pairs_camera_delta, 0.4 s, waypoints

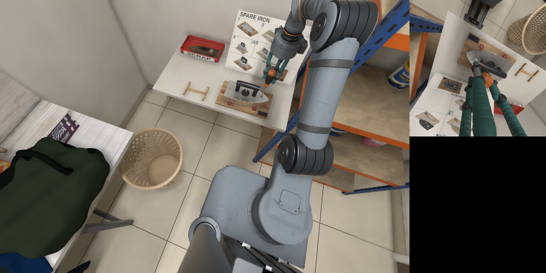R 304 -274 783, 1 41 91, -65 70 -31, 38. Base. Camera 829, 0 -40 -92

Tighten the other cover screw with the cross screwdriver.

position x=-1 y=-6 z=-4 rotation rx=+0.7 ry=+14.4 rz=+33.2 grip=-14 | base forward=+0 left=+0 turn_left=+0.0
